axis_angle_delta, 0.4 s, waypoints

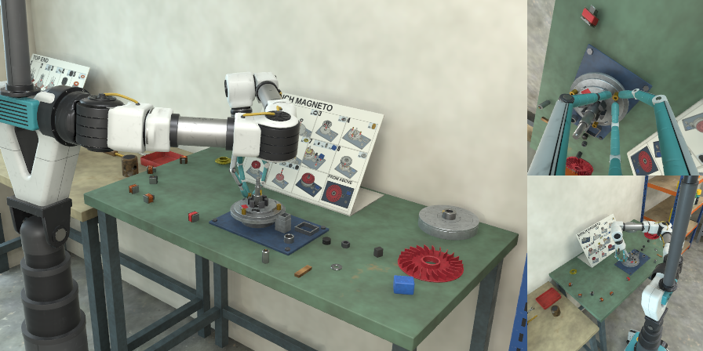R 447 -332 71, -12 -19 -97, 99 -11 -10, 17, tips 0 -15 199, 13 7 200, -13 8 200. Base. Camera -922 -1222 791, 79 49 -38, 53 -85 1

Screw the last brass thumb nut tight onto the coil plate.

position: 0.0 0.0 -0.4; rotation: 0.13 0.19 0.97 31.5; gripper: 1.6; thumb: 0.0 0.0 0.0; index: 0.0 0.0 0.0; middle: 0.0 0.0 0.0
base: 0.0 0.0 0.0
